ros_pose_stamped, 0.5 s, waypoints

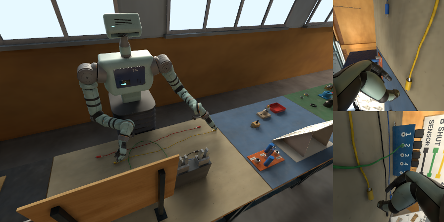R 378 -185 50, 5 -67 -74, 100 7 0, 14, tips 13 20 105, 13 58 105, 6 37 62. L 361 537 51, 0 70 -72, -100 0 0, 15, tips 13 -21 104, 13 -58 105, 6 -37 62. Base. Camera 957 -119 863, -71 30 -64, 37 93 3
right_pose: {position: {x: 0.3778, y: -0.1850, z: 0.0496}, orientation: {x: 0.637, y: 0.681, z: -0.246, w: 0.265}}
right_gripper: {position: 0.0144}
right_thumb: {thumb_x: 0.0127, thumb_y: 0.0204, thumb_z: 0.1047}
right_index: {index_x: 0.0126, index_y: 0.0579, index_z: 0.1054}
right_middle: {middle_x: 0.0056, middle_y: 0.0370, middle_z: 0.0621}
left_pose: {position: {x: 0.3614, y: 0.5366, z: 0.0514}, orientation: {x: -0.654, y: 0.657, z: 0.265, w: 0.265}}
left_gripper: {position: 0.0145}
left_thumb: {thumb_x: 0.0129, thumb_y: -0.0205, thumb_z: 0.1043}
left_index: {index_x: 0.0130, index_y: -0.0583, index_z: 0.1052}
left_middle: {middle_x: 0.0056, middle_y: -0.0370, middle_z: 0.0620}
base: {forward: 0.0000, left: 0.0000, turn_left: 0.000}

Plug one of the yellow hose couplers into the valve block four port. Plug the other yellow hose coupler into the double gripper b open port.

right_pose: {position: {x: 0.3773, y: -0.1861, z: 0.0119}, orientation: {x: 0.651, y: 0.668, z: -0.252, w: 0.258}}
right_gripper: {position: 0.0145}
right_thumb: {thumb_x: 0.0128, thumb_y: 0.0197, thumb_z: 0.1048}
right_index: {index_x: 0.0125, index_y: 0.0577, index_z: 0.1054}
right_middle: {middle_x: 0.0055, middle_y: 0.0370, middle_z: 0.0623}
left_pose: {position: {x: 0.3575, y: 0.5395, z: 0.0111}, orientation: {x: -0.665, y: 0.644, z: 0.272, w: 0.262}}
left_gripper: {position: 0.0144}
left_thumb: {thumb_x: 0.0130, thumb_y: -0.0206, thumb_z: 0.1043}
left_index: {index_x: 0.0130, index_y: -0.0581, index_z: 0.1052}
left_middle: {middle_x: 0.0056, middle_y: -0.0370, middle_z: 0.0621}
